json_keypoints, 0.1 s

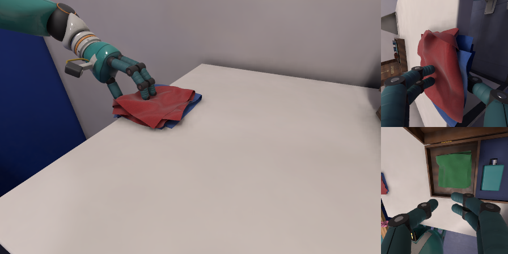R 492 -292 229, 1 30 -95, -1 -95 -30, 22, tips 0 -20 146, 12 19 146, -12 20 147. L 467 290 10, -2 -82 -58, 0 58 -82, 44, tips 0 37 145, 12 -24 146, -12 -24 146. Base. Head 26 35. Camera 187 38 192, 73 36 -58, 44 -90 0
{"right": {"points": [491.2, -328.1, 343.2, 492.3, -272.0, 235.0, 491.9, -312.1, 222.4], "thumb": [0.0, -19.7, 145.5], "index": [11.5, 19.1, 146.2], "middle": [-11.5, 19.7, 147.0]}, "left": {"points": [469.6, 387.4, 79.4, 466.9, 308.1, -16.1, 466.7, 270.9, 36.3], "thumb": [0.0, 37.4, 145.2], "index": [11.5, -23.8, 145.8], "middle": [-11.5, -23.9, 146.1]}, "base": [0.0, 0.0, 0.000], "head": [0.451, 0.618]}

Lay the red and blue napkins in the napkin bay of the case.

{"right": {"points": [491.4, -328.1, 342.9, 492.4, -272.0, 234.8, 492.1, -312.0, 222.2], "thumb": [0.0, -19.6, 145.6], "index": [11.5, 18.7, 146.0], "middle": [-11.5, 20.0, 147.0]}, "left": {"points": [469.7, 389.6, 79.5, 466.9, 306.3, -10.4, 466.8, 277.2, 30.6], "thumb": [0.0, 24.9, 145.2], "index": [11.5, -22.5, 146.5], "middle": [-11.5, -22.3, 146.8]}, "base": [-0.1, 0.0, 0.000]}
